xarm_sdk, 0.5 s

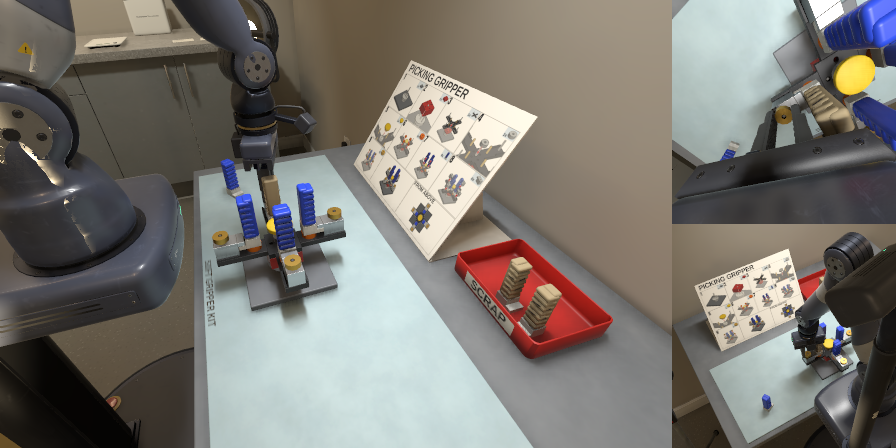R 335 86 127, 0 0 -100, -25 -97 0, 23. Base. Camera 293 -478 466, 23 76 -61, 95 -31 -3
arm.set_servo_cartesian([334.8, 85.6, 127.2, -179.8, -0.1, -14.3])
arm.set_gripper_position(180)
base.move(0.0, 0.0, 0.0)

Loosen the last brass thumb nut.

arm.set_servo_cartesian([334.7, 85.6, 126.7, -179.9, -0.3, 1.8])
arm.set_gripper_position(1)
